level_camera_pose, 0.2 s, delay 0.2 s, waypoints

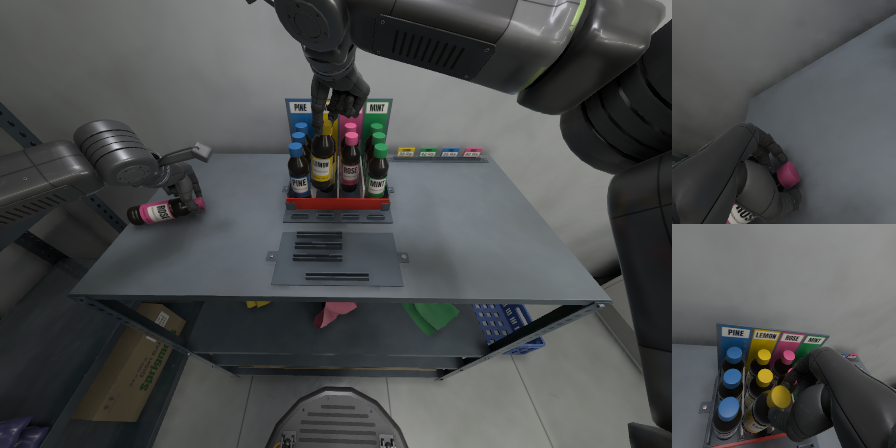R -21 188 426, -24 96 15, 50 -1 87, 12, tips 16 28 124, 15 65 125, 7 45 63, -10 43 56, -22 41 51. L -335 363 403, -1 100 3, 31 3 -95, 23, tips 15 -20 124, 15 -74 126, 6 -44 74, -10 -40 66, -22 -39 59. Base. Head 2 40. Camera 1291, 0 74 67, 100 0 0
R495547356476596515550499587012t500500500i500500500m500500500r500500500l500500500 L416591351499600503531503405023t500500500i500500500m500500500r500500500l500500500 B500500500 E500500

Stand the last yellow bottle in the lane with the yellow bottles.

R495546356475596515549499587000t502517495i503484495l501499501 L416591351499600504532504405017t500495500i500505500
